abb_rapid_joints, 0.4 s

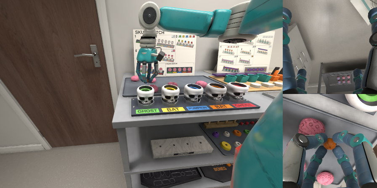R joints 49 68 -44 111 81 -95 20, 425 -338 71, 1 0 -100, 88 48 1, 16, tips 0 -14 123, 15 0 123, 0 15 123, -16 0 123. L joints 91 88 -69 110 -69 99 -46, 397 370 265, 0 0 -100, 0 -100 0, 126, tips 0 73 123, 73 0 123, 0 -73 123, -73 0 123. Torso joints 473. Base. Head -41 29. Camera 145 -60 214, 66 -58 -48, -66 -75 0
T_ROB_R: MoveAbsJ [49.0,68.0,-44.4,110.7,80.8,-94.9,20.4], vmax, fine, tool0;
T_ROB_R: g_MoveTo 16.4;
T_ROB_R: Set_thumb [0.0,-14.3,123.4];
T_ROB_R: Set_index [14.8,0.0,123.1];
T_ROB_R: Set_middle [0.0,15.5,123.3];
T_ROB_R: Set_ring [-15.8,0.0,123.2];
T_ROB_L: MoveAbsJ [91.3,88.3,-68.9,109.8,-69.0,98.6,-46.3], vmax, fine, tool0;
T_ROB_L: g_MoveTo 126.1;
T_ROB_L: Set_thumb [0.0,72.7,123.1];
T_ROB_L: Set_index [72.8,0.0,123.1];
T_ROB_L: Set_middle [0.0,-72.8,123.1];
T_ROB_L: Set_ring [-72.8,0.0,123.1];
Set_torso [473.3];
Set_base [0.0,0.0,0.0];
Set_head [-41.4,28.5];

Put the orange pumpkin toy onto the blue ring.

T_ROB_R: MoveAbsJ [39.2,86.3,-37.1,126.6,90.0,-88.6,-18.9], vmax, fine, tool0;
T_ROB_R: g_MoveTo 1.4;
T_ROB_R: Set_thumb [0.0,-12.5,122.6];
T_ROB_R: Set_index [12.0,0.0,121.8];
T_ROB_R: Set_middle [0.0,12.6,122.0];
T_ROB_R: Set_ring [-13.9,0.0,122.4];
T_ROB_L: MoveAbsJ [91.3,88.3,-68.9,109.7,-69.0,98.6,-46.4], vmax, fine, tool0;
Set_base [0.1,-0.1,0.0];
